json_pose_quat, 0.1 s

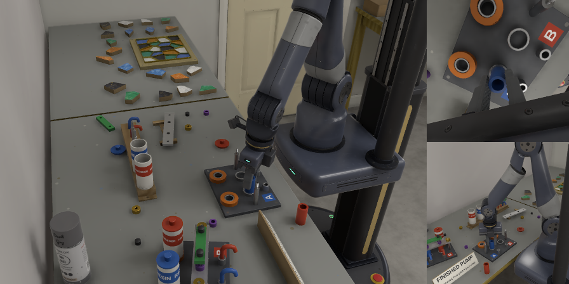R 328 140 53, 7 -7 -99, -71 -70 0, 25. Base. Camera 702 975 808, -25 -78 -57, -96 30 2
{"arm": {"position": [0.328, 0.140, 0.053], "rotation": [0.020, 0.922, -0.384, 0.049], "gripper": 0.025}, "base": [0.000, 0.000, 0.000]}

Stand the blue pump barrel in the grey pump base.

{"arm": {"position": [0.328, 0.141, 0.053], "gripper": 0.035}}
